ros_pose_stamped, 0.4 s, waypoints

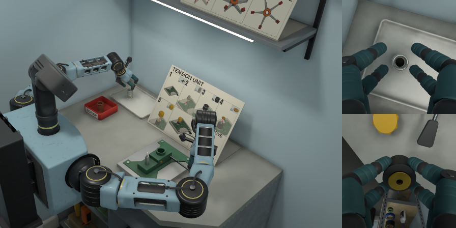R 491 -258 932, 0 0 -100, 95 32 0, 20, tips 20 -17 130, 19 19 130, -19 19 130, -19 -18 130. L 709 461 865, 54 19 -82, 33 -94 0, 33, tips 19 24 131, 19 -25 131, -19 -24 131, -19 24 131. Base. Camera -365 -979 1954, 57 59 -58, 75 -66 6
right_pose: {position: {x: 0.4912, y: -0.2578, z: 0.9316}, orientation: {x: 0.583, y: 0.812, z: -0.001, w: 0.002}}
right_gripper: {position: 0.0197}
right_thumb: {thumb_x: 0.0196, thumb_y: -0.0169, thumb_z: 0.1300}
right_index: {index_x: 0.0186, index_y: 0.0189, index_z: 0.1297}
right_middle: {middle_x: -0.0186, middle_y: 0.0187, middle_z: 0.1300}
right_ring: {ring_x: -0.0186, ring_y: -0.0179, ring_z: 0.1299}
left_pose: {position: {x: 0.7091, y: 0.4610, z: 0.8652}, orientation: {x: -0.940, y: -0.162, z: -0.296, w: 0.049}}
left_gripper: {position: 0.0326}
left_thumb: {thumb_x: 0.0186, thumb_y: 0.0242, thumb_z: 0.1312}
left_index: {index_x: 0.0186, index_y: -0.0246, index_z: 0.1314}
left_middle: {middle_x: -0.0186, middle_y: -0.0240, middle_z: 0.1312}
left_ring: {ring_x: -0.0186, ring_y: 0.0242, ring_z: 0.1309}
base: {forward: 0.0000, left: 0.0000, turn_left: 0.000}

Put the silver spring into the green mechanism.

right_pose: {position: {x: 0.4912, y: -0.2577, z: 0.9317}, orientation: {x: 0.583, y: 0.812, z: 0.000, w: 0.001}}
right_gripper: {position: 0.0046}
right_thumb: {thumb_x: 0.0163, thumb_y: 0.0077, thumb_z: 0.1185}
right_index: {index_x: 0.0256, index_y: -0.0191, index_z: 0.1047}
right_middle: {middle_x: -0.0116, middle_y: -0.0204, middle_z: 0.1040}
right_ring: {ring_x: -0.0106, ring_y: 0.0191, ring_z: 0.1059}
left_pose: {position: {x: 0.7071, y: 0.4573, z: 0.8285}, orientation: {x: -0.940, y: -0.161, z: -0.296, w: 0.049}}
left_gripper: {position: 0.0324}
left_thumb: {thumb_x: 0.0185, thumb_y: 0.0247, thumb_z: 0.1311}
left_index: {index_x: 0.0186, index_y: -0.0254, index_z: 0.1312}
left_middle: {middle_x: -0.0186, middle_y: -0.0245, middle_z: 0.1310}
left_ring: {ring_x: -0.0186, ring_y: 0.0245, ring_z: 0.1308}
base: {forward: 0.0001, left: -0.0001, turn_left: 0.000}
